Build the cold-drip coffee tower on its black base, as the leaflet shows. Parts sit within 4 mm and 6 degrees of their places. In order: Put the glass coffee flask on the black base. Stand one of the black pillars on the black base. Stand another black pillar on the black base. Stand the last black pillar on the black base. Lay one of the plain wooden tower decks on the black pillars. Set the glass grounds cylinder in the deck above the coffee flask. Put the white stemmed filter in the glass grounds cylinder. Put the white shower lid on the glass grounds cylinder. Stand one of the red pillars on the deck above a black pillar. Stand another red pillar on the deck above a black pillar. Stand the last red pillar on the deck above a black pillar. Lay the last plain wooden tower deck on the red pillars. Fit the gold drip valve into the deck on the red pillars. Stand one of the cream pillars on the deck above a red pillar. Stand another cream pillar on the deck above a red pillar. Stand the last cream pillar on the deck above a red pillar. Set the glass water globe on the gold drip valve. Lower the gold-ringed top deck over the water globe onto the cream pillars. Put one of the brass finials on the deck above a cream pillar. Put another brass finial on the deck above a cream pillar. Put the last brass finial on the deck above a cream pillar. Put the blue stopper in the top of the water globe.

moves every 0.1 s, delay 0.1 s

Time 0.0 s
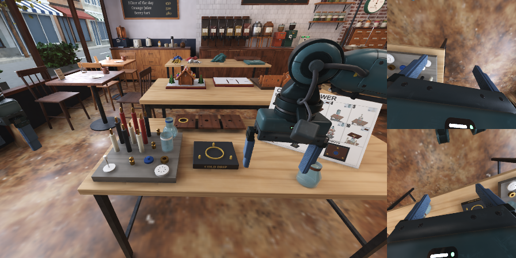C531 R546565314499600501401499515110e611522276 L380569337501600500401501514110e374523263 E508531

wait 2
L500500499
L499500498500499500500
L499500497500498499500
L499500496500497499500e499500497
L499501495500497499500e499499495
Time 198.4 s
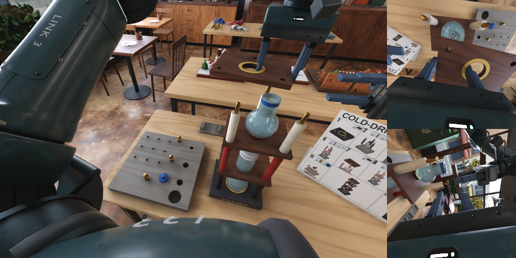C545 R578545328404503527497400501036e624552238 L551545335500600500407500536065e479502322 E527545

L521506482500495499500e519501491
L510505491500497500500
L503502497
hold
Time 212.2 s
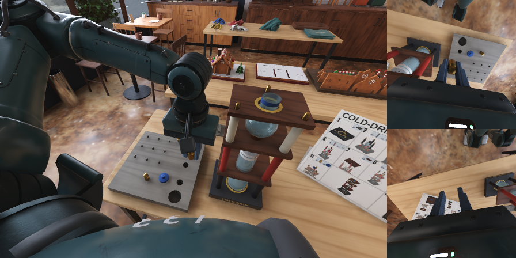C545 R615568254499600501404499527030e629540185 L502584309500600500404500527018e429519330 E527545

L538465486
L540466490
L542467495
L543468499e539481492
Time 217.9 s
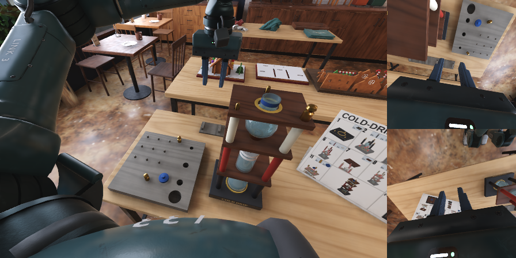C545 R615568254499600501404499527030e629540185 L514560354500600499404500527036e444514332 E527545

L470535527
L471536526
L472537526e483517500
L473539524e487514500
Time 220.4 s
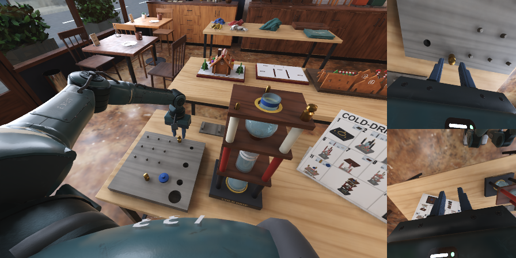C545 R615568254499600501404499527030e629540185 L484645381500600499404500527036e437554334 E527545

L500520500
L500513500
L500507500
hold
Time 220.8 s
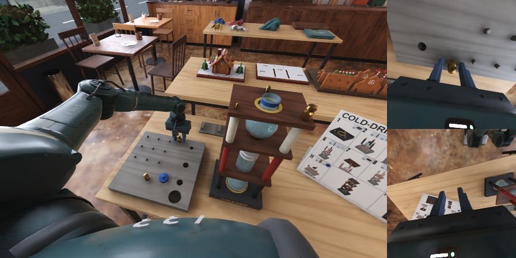C545 R615568254499600501404499527030e629540185 L484653381500600499404500527036e440559334 E527545

hold
L500500500500500500478
hold
hold
hold
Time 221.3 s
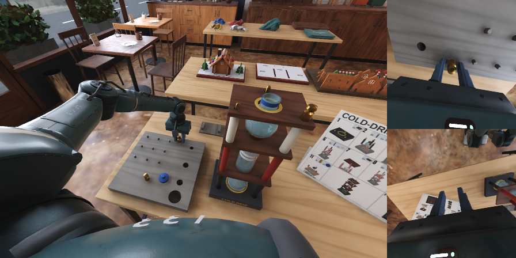C545 R615568254499600501404499527030e629540185 L484653381500600500404500527027e440560334 E527545

hold
hold
L500498500
L500489500
L502477500
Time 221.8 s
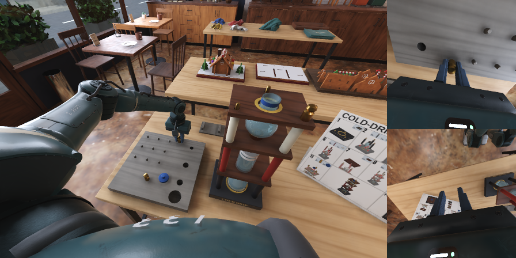C545 R615568254499600501404499527030e629540185 L484652381500600499404500527018e440559334 E527545

L508464499e493478503
L515456497e497474504
L520453496
L524453495
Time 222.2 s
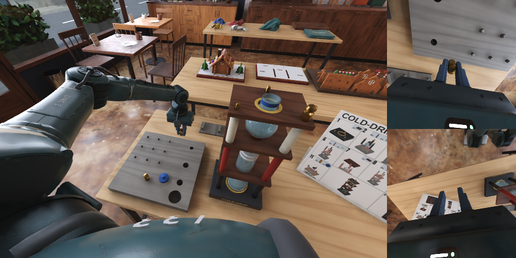C545 R615568254499600501404499527030e629540185 L488637380500600500404500527018e437551335 E527545

L525453495
L526454494
Re499500500 L527455492e512478502
L527456491e514477502
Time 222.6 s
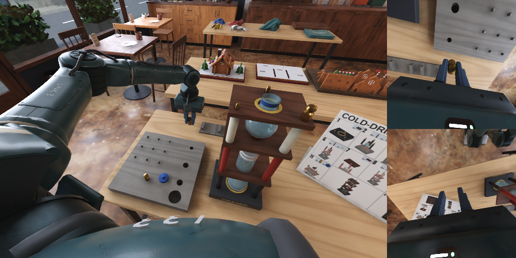C545 R615569254499600501404499527030e629540185 L499617378500600500404500527018e439543336 E527545

L528456490
L528457489
L528457488
L528457487
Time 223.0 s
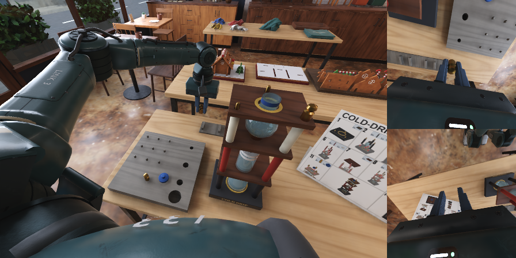C545 R615568254499600501404499527030e629540185 L511598373500600499404500528018e445533336 E527545

L529458486500499500500
L529459485e523479497
L528459483e522477495
L528460481
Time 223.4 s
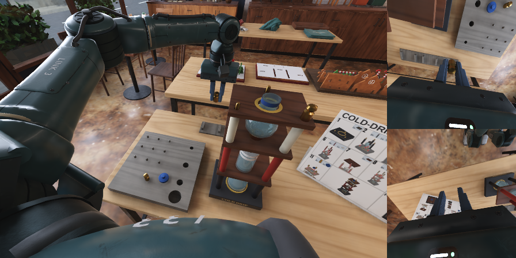C545 R615568254499600501404499527030e629540185 L523580366500600499404500527018e454526336 E527545

L528461480
L528461478
L528462476
L528463474
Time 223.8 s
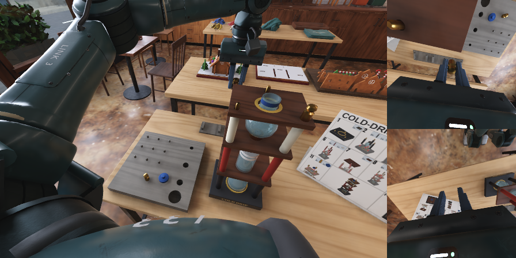C545 R615568254499600501404499527030e629540185 L535563357500600499404500527018e464517333 E527545

L528466472e526480486
L527469472
L522476475
L516485481
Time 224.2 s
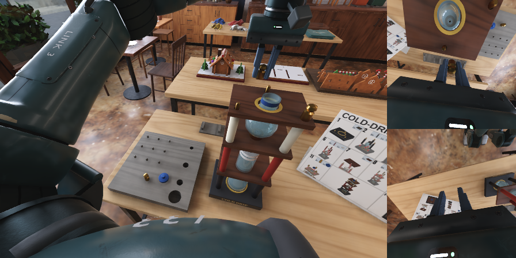C545 R615568254499600501404499527030e629540185 L547548346500600499404500527018e475509327 E527545

L508493490
L503498497
hold
hold
hold
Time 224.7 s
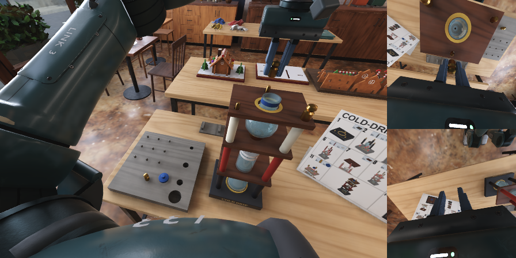C545 R615568254499600501404499527030e629540185 L550546342500600499404500527018e479508324 E527545

L499504495
L499507490
L499510492
L500511497
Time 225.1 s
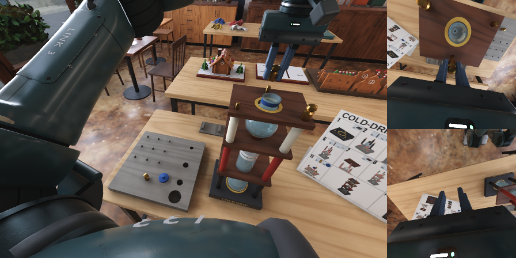C545 R615568254499600501404499527030e629540185 L550548339500600499404500527018e478508325 E527545

L500512500
L500513501
L499513500
L499512500
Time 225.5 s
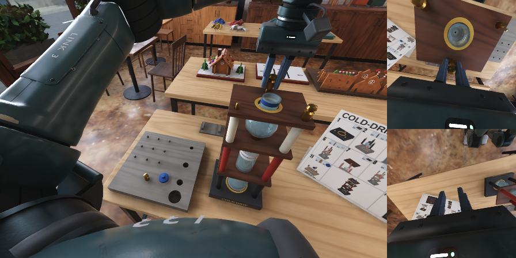C545 R615568254499600501404499527030e629540185 L550553339500600499404500527018e477510327 E527545

hold
L500502500
hold
hold
L500500500
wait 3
L500500500500500500514
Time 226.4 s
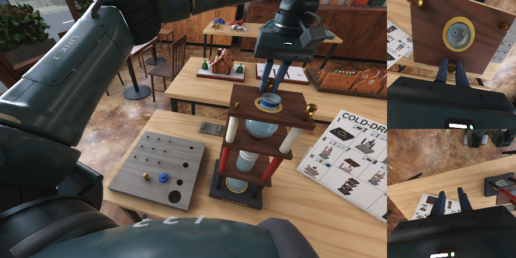C545 R615568254499600501404499527030e629540185 L549555339500600499404500527018e476512327 E527545

hold
hold
hold
L500497500
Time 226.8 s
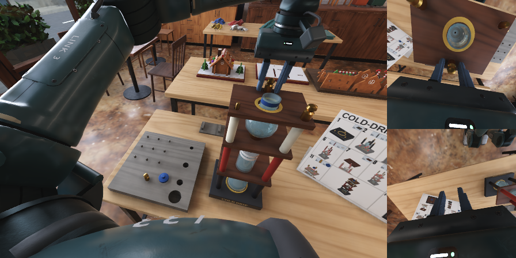C545 R615568254499600501404499527030e629540185 L549555339500600499404500527032e476512327 E527545

L500489500
L500479500
L499469500
L492469499500500500504
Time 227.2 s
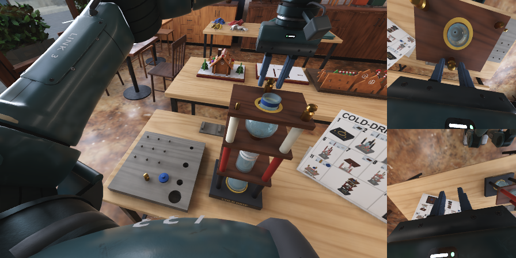C545 R615568254499600501404499527030e629540185 L549551339500600499404500527032e477510326 E527545

L478479498
L464493497e462493507
L454508496
L450519495
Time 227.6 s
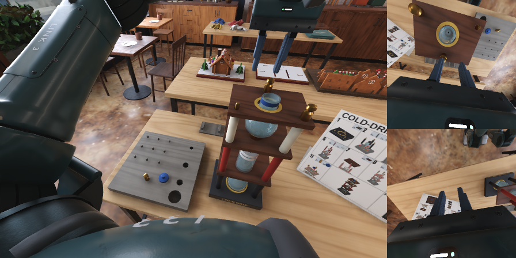C545 R615568254499600501404499527030e628540185 L541542338500600500404500527036e469506327 E527545

L450526495
L452529495
L453532495
L455533495e452517498
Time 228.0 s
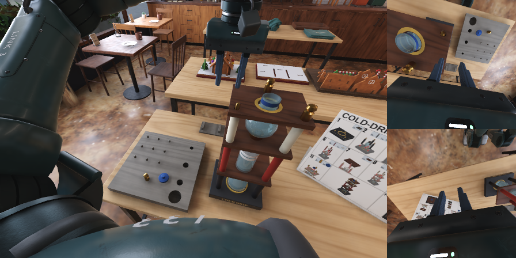C545 R615568254499600501404499527030e629540185 L520552336500600500404500527036e446511331 E527545

L455535495
L457535495
L458536495
L458537496
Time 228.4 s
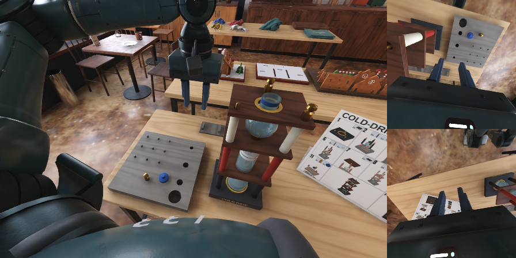C545 R615568254499600501404499527030e629540185 L501566334500600500404500527036e426519329 E527545

L459539496
L460540496
L462540496
L463541496
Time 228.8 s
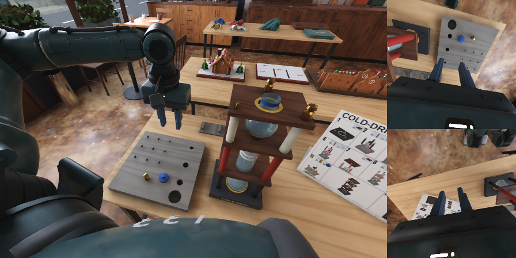C545 R615568254499600501404499527030e629540185 L483583333500600500404500527036e409530323 E527545

L464543496
L466544496
L468545496
L470546497500501500500
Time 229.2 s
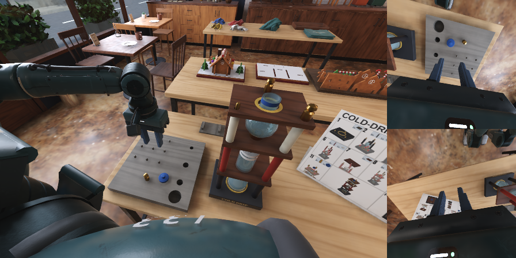C545 R615568254499600501404499527030e629540185 L468601331500600500404500527036e395539312 E527545

L473548497
L478551498
L484553498
L489549499e506504509
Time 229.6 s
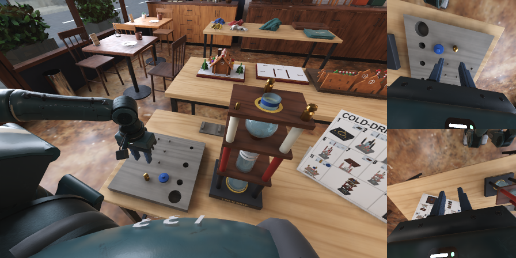C545 R615568254499600501404499527030e629540185 L456622330500600499404500527036e390543305 E527545

L495540499
L499526500500500499500
L500513499
hold
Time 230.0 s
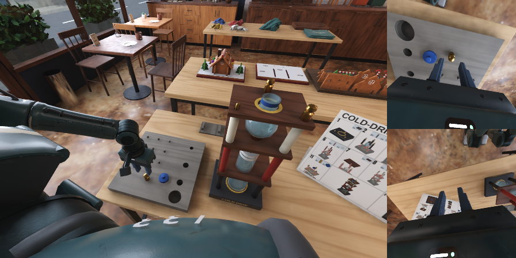C545 R615568254499600501404499527030e629540185 L453640329500600499404500527036e393545309 E527545

hold
hold
hold
L500507501
L501516501
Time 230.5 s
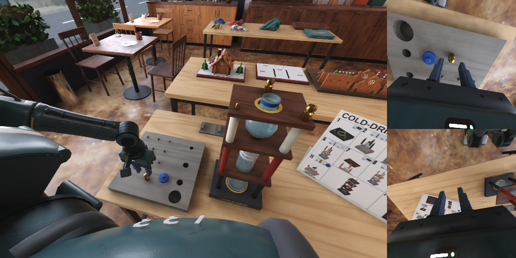C545 R615568254499600501404499527030e629540185 L453641330500600499404501527036e393545309 E527545

L501523500
L500524500
L500520500
L500514500
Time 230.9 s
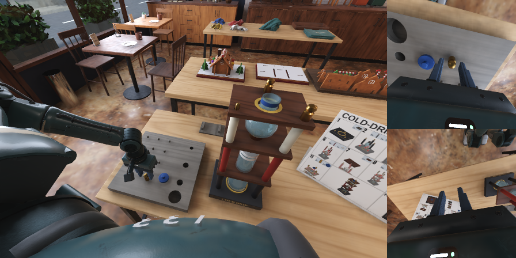C545 R615568254499600501404499527030e629540185 L453649330500600499404500527036e397548313 E527545

L500508500
hold
hold
L500499500500500500478
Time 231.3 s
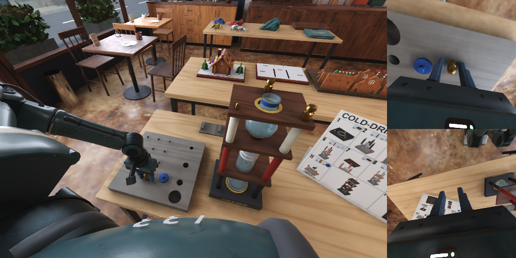C545 R615568254499600501404499527030e629540185 L453653330500600499404500527036e398550315 E527545

hold
L500500500
hold
hold
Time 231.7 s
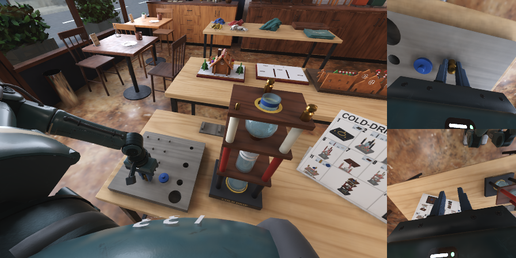C545 R615568254499600501404499527030e629540185 L453653330500600499404500527019e398549314 E527545

hold
L500499500500500500496
L500490500
L502478500
L507465500
L513456500
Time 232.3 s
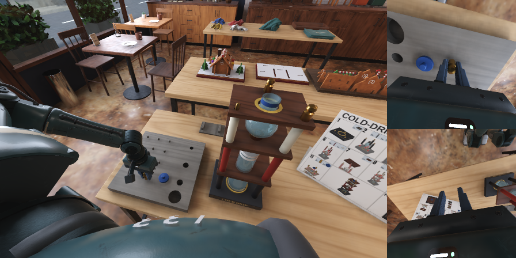C545 R615568254499600501404499527030e629540185 L453649330500600499404501527018e396548313 E527545

L518452499
L521452498
L523453498
L524454498
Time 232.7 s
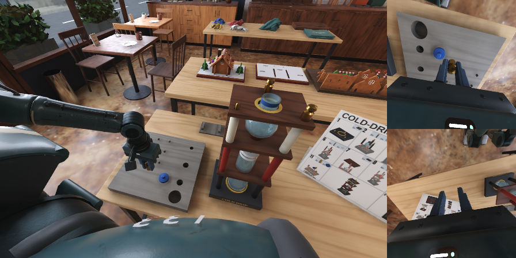C545 R615568254499600501404499527030e629540185 L460629329500600499404501527018e394544311 E527545

L525454498
L526455498
L527456498e519486517
L527456499500499500500e522483518
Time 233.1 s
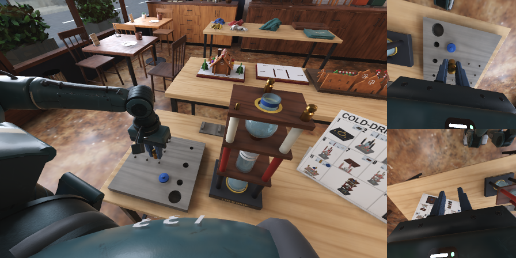C545 R615568254499600501404499527030e629540185 L471609328500600499404501527018e398541315 E527545

L528456499
L529456498500500500500
L529457497
L530458498
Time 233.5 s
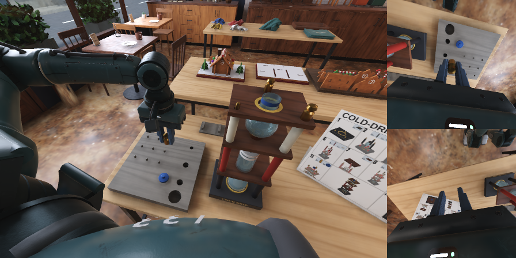C545 R615568254499600501404499527030e629540185 L483590327500600499404501527018e408533323 E527545

L531459498
L532459498e534474511
L533460498
L534461497
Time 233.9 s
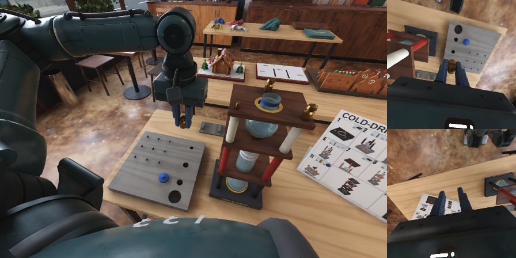C545 R615568254499600501404499527030e629540185 L496572326500600499404500527018e422524329 E527545

L536462497
L537464498
L540467497
L540471497
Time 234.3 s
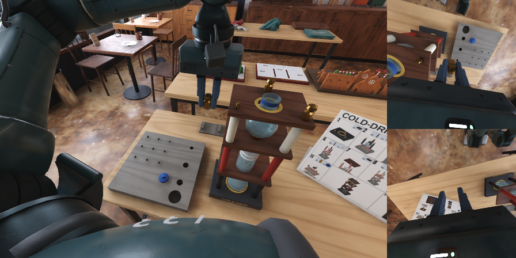C545 R615568254499600501404499527030e629540185 L512555325500600499404501527018e438514331 E527545

L535480497501499500500
L526488498e526488496
L514495499
hold
